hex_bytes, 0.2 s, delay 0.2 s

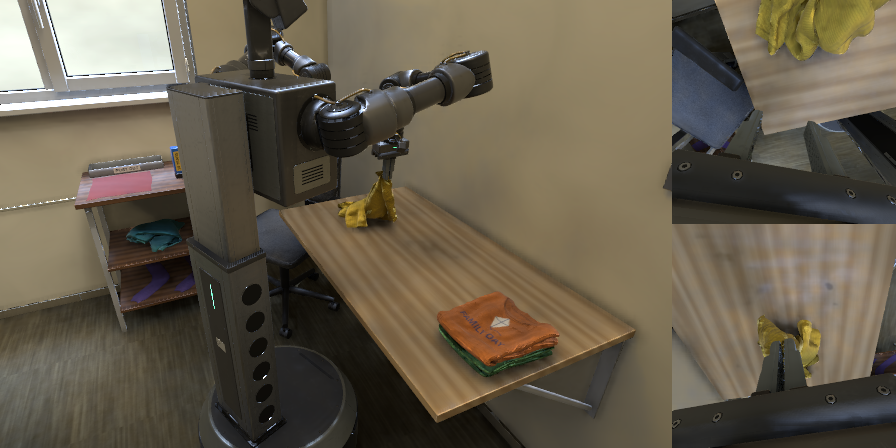R 163 491 1310, -5 99 11, -89 1 -45, 4. L -64 491 1511, 0 100 0, -5 0 -100, 50. Base. Camera 723, -1 45 89, 100 1 0

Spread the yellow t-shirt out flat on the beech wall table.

7C680E6A1800846800F318008008008008008008B3800800800
